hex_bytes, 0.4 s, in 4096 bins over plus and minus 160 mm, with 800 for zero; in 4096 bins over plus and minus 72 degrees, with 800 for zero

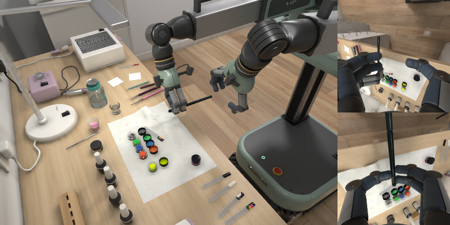R -4 542 573, 18 92 -34, 36 -38 -85, 4, tips 0 -12 130, 12 9 130, -12 10 130. L 134 465 541, -20 91 36, 45 41 -79, 44, tips 0 31 130, 12 -30 130, -12 -30 131. Camera 602, -4 69 72, 100 6 0

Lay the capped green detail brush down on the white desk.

7087D37EF8B6794AD4FFF8008008008008008008008008007FD9B5680800800800A6F800800800800800800800800800
